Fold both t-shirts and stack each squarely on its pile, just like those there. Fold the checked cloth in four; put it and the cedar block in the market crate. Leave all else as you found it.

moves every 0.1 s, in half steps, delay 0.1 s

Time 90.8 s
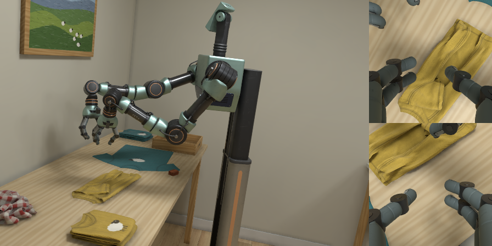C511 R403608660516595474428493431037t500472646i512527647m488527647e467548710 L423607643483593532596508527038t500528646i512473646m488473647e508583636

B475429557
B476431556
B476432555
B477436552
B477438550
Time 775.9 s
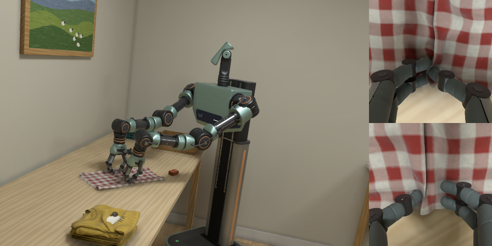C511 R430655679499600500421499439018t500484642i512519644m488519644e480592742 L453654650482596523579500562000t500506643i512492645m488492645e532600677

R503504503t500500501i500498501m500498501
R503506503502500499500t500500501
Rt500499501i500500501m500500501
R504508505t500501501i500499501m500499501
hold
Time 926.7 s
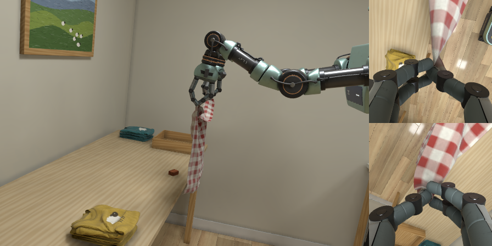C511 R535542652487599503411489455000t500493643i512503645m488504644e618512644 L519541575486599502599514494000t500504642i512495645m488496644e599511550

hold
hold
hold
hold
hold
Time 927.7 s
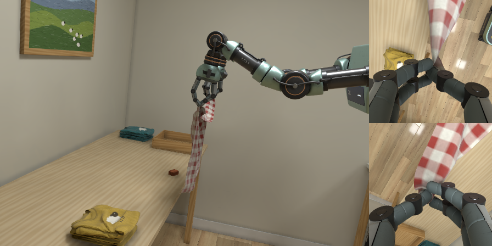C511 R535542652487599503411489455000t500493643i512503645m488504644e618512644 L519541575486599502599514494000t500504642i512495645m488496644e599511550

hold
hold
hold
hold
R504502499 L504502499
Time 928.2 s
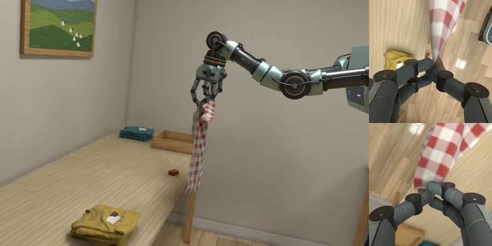C511 R535542652487599503411489455000t500493643i512503645m488504644e618512644 L519541575486599502599514494000t500504642i512495645m488496644e599511550

R504512499e498506501 L504512499e497506500
R504524499e497518503 L504524499e497518500
R504534499e497528503 L504534499e497528500
R503540500e498532501 L503540500e497534500
R503550500e498540501 L504552499e499542498
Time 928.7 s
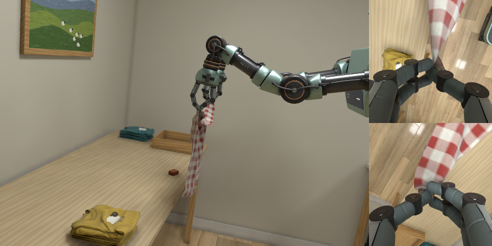C511 R535548652487599503411489455000t500493643i512503645m488504644e618519644 L519547575486599502599514494000t500504642i512495645m488496644e599518550

R504550499e498540501 L504550499e499542498
R504546499e498538501 L504544499e497538500
R504538499e498536501 L503538497e496534498
R504540499e497536503 L504540499e497536500
R504540499e497536503 L504542499e497536500
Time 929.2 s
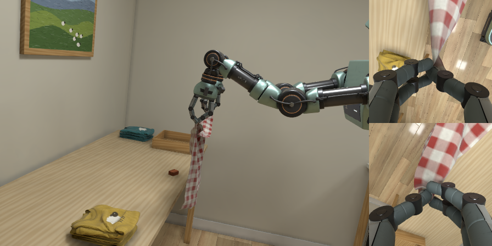C511 R535560652487599503411489455000t500493643i512503645m488504644e618529644 L519559575486599502599514494000t500504642i512495645m488496644e599528550

R504542499e498536501 L504542499e497536500
R504538499e498534501 L504540499e497534500
R504538499e497532503 L504536499e497532500
R504536499e497532503 L504536499e497532500
R504538499e497532503 L503538500e497532500
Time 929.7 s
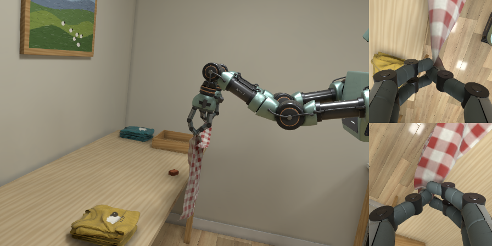C511 R535572652487599503411489455000t500493643i512503645m488504644e618542644 L519571575486599502599514494000t500504642i512495645m488496644e599541550

R503536500e497532503 L503538500e497532500
R503540500e497536503 L504540499e497536500
R503542500e497538503 L503542497e497538500
R504546499e498542501 L503546497e497540500
R504544499e498540501 L503542497e497538500
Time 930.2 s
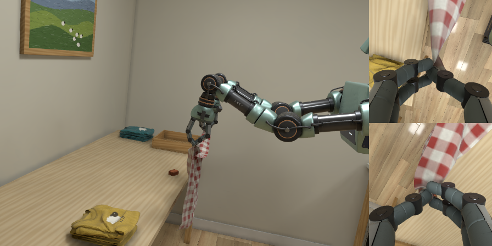C511 R535583652487599503411489455000t500493643i512503645m488504644e618553644 L519582575486599502599514494000t500504642i512495645m488496644e599552550

R504542499e498538501 L504542499e497538500
R504536499e497536503 L504538499e497536500
R504526499e496528501 L504528499e496530501
R504518499e497518503 L504516499e497518500
hold
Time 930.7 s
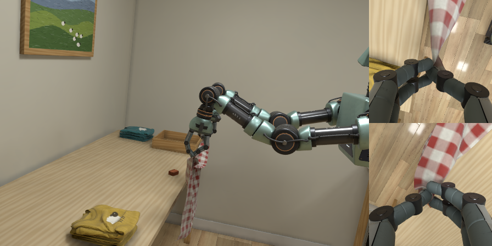C511 R535593652487599503411489455000t500493643i512503645m488504644e618563644 L519592575486599502599514494000t500504642i512495645m488496644e599562550

hold
hold
hold
R503500500
L503500500
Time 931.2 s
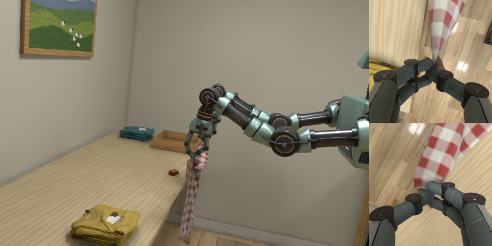C511 R535593652487599503411489455000t500493643i512503645m488504644e618563644 L519592575486599502599514494000t500504642i512495645m488496644e599562550

hold
B502499500
B509500500
B518500500
B527500500
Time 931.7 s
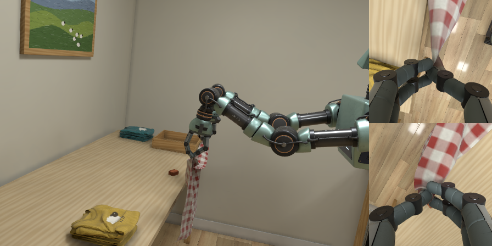C511 R535593652486599503411489455000t500493643i512503645m488504644e617563644 L519592575486599503599514494000t500504642i512495645m488496644e598562551

B534500500
L497502500 B540500499
B547500499
B551500499
B555500499
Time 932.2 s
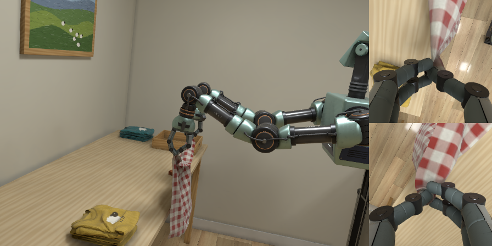C511 R514594657487599503411489455000t500493643i512503645m488504644e594563649 L498592580486599503599514494000t500504642i512495645m488496644e574562556

B557500498
B558500498
B561500499
B560500499
B555500499
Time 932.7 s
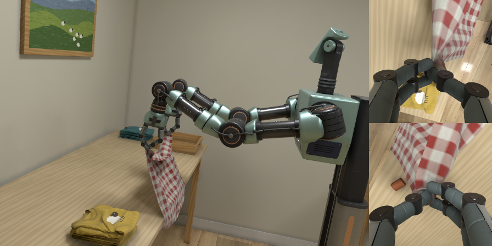C511 R484593664487599503411489455000t500493643i512503645m488504644e564563656 L468592586486599503599514494000t500504642i512495645m488496644e545562562

B552500499
B549500499
B542500499
B536500499
B528500499
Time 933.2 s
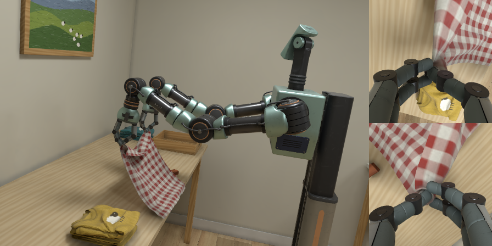C511 R460594669487599503411489456000t500493643i512503645m488504644e542563661 L443592592486599503599514493000t500504642i512495645m488496644e521563567

B521500500
B513500500
B506501499
B504505494
B508513485
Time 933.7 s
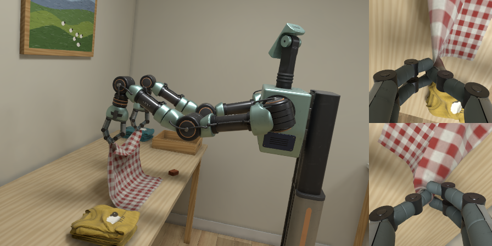C511 R452594671487599503411489456000t500493643i512503645m488504644e535564662 L436592594486599503599514493000t500504642i512495645m488496644e515563569

B514522474
B520530465
B527537456
B531543450
Li500515492 B535548443
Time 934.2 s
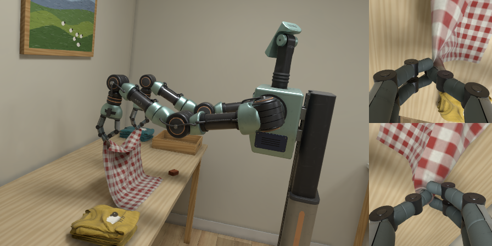C511 R450594678487599504406489467000t500493643i512503645m488504644e530563659 L424592604487599504597514481000t500504642i512495645m488496644e497562570

B538553437
B540555433
B541557432
Lt500481489 B542557431
B543558430
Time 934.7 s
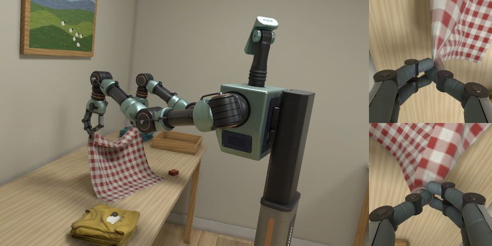C511 R447594691488599507401489487000t500493643i512503645m488504644e522563657 L406592624488599507591514462000t500504642i512496645m488496644e473562574

B541555433
Li500515492 B539553436
Lm500515493 B535549441
B531544447
B526537455
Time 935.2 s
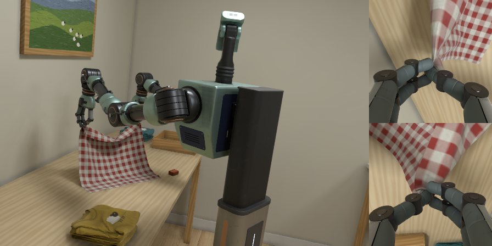C511 R446594707490599510401489510000t500493643i512503645m488504644e512563655 L391593651490599510580514441000t500504643i512495645m488495644e445562587

Lm500516492 B522532462
B517524472
B511516482
B505507492
hold
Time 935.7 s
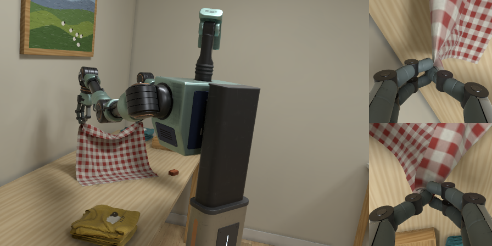C511 R447594715492599511403490523000t500493643i512503645m488504644e506563656 L385593667491599511572514432000t500503643i512495645m488495645e431563597

hold
hold
hold
hold
hold
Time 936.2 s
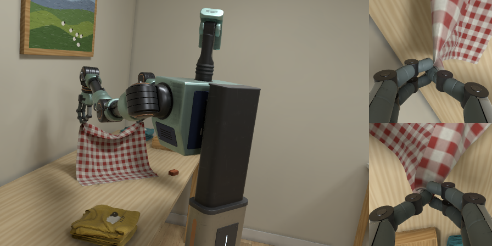C511 R449593715492599511403489523000t500493643i512503645m488504644e506563656 L387592667491599511572514432000t500503643i512495645m488495645e431562597

hold
hold
hold
hold
hold
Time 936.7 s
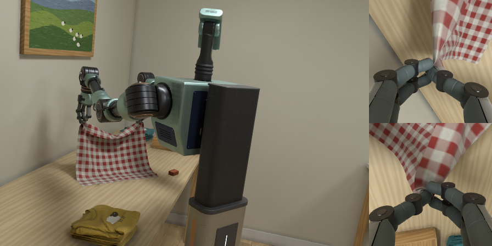C511 R448594715492599511403489523000t500493643i512503645m488504644e506563656 L386592667491599511572514432000t500503643i512495645m488495645e431562597

hold
hold
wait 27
R502500499 L500502500
R501504502501500502500 L498506501501502502500
R500508503503500503500 L495510504505504503500
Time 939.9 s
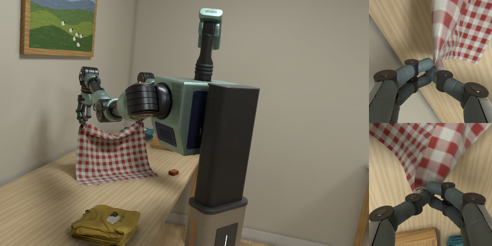C511 R448594716492599511403489523000t500493643i512503645m488504644e506563656 L386593667491599511572514432000t500503643i512495645m488495645e431562597

R499512506504500505500 L494512505505504503500
R498516507503500507500 L491518508507504505500
R496520508503500507500 L489522509508506506500
R498526507505498506500 L489528509508508506500
R498530507506498508500 L489530509509508508500
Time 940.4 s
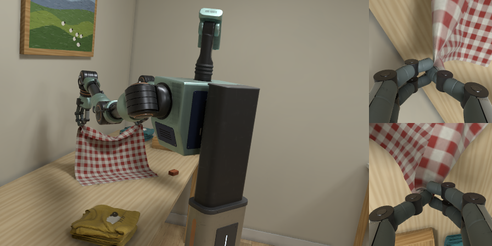C511 R447598718487598514404484522000t500493643i512503645m488504644e508567655 L383598670488598517568521430000t500503643i512495645m488495645e431566595

R499536506506500508500 L489538506509506508500
R501540504503500507500 L490540503508506506500
R503546500504500505500 L490546498
R504546499 L492548496503502503500
R505548496 L493548495501500502500
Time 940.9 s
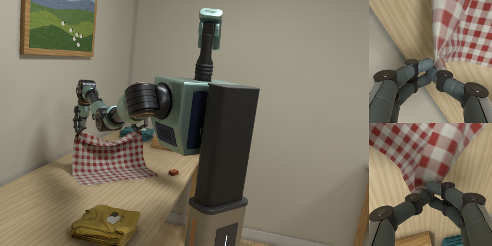C511 R447609720482597517405478521000t500493643i512503645m488504644e510575653 L380609671484596523563528428000t500503643i512495645m488495645e432572593

R507542497499500498500 L498542494500498500500
R511532491497500500500 L503532487497498497500
R516524485494500499500 L511524478496500495500
R524520473493498501500 L519518466496500495500
R529514463493498501500 L526514456496500495500
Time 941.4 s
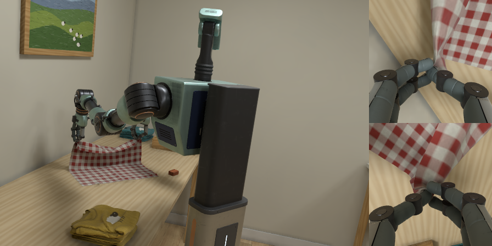C511 R449619718482597515405479521000t500493643i512503645m488504644e513581651 L380619669486597521564525428000t500503643i512495645m488495645e433578590

R532516456493500501500 L529514450498500494500
R532514456490500500500 L529514450497502493500
R530516460490500500500 L527518455495502494500
R528518464490498500500 L524518460495500494500
R528520464490498500500 L524520460495500494500
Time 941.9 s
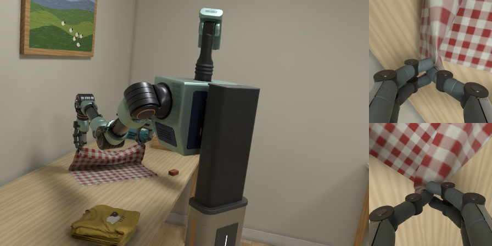C511 R456623708481598507405480522000t500493643i512503645m488504644e518591646 L387623657491598518565520427000t500503643i512495645m488495645e437590583

R528520464492500499500 L524520460495500494500
R526520466492500499500 L524522463495500494500
R526522466 L525522464496500495500i500516492
R524526470494500499500 L523524465497500497500
R522528470 L522526467497500497500
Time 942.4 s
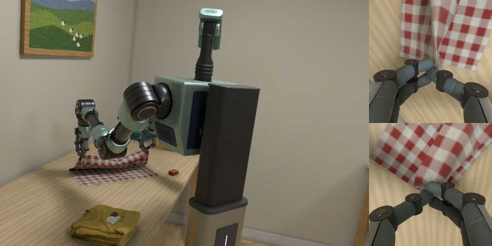C511 R463630699481598501404482523000t500493643i512503645m488504644e523599640 L393629648495599515566514426000t500503643i512495645m488495645e441598577

R522528470m500485492 L519530469
R520532468 L520534471
R520534471 L520536471
R518534475 L520534474
R518536478 L517534476
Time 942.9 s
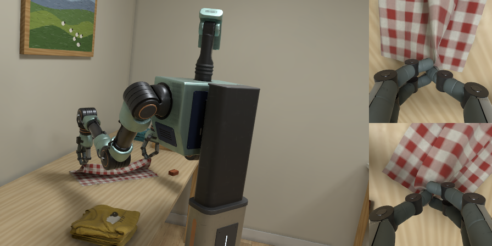C511 R468638692481598499404482523000t500493643i512503645m488504644e528605633 L398638640496599514566513426000t500503643i512495645m488495645e447604571

R513532481 L512532480
R511528486 L509530482
R508524488 L509528485
R508522491 L507522489
R506518492 L506518492
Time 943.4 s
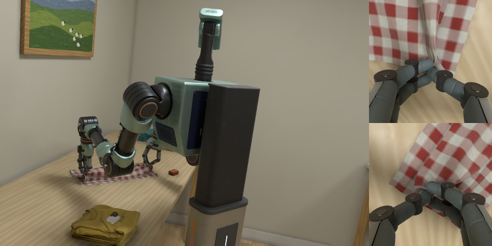C511 R470646688481598499404482523000t500493643i512503645m488504644e531609628 L401646636496599514566513426000t500503643i512495645m488495645e450608566

R505514493 L505512493
R503510495 L503508495
L502504496
hold
hold
